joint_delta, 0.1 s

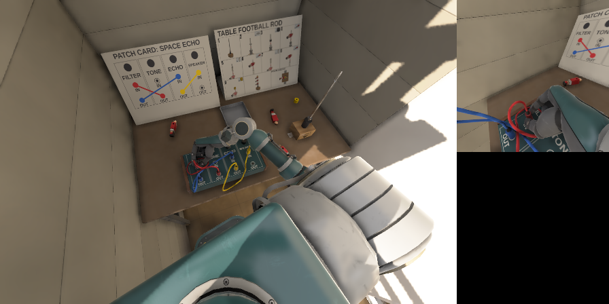R joints -5 29 -8 114 76 -69 -1, 374 -55 824, -35 64 -69, 86 50 3, 1, tips 17 36 124, 18 59 126, 6 45 62, -10 43 56, -22 42 51. Torso joints 697. Head -30 63. Camera 106 -35 1398, 39 -22 -89, -50 -87 0

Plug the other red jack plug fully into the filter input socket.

R498498498494499503494499t501525489i503474487m500500500r500500500l501499501
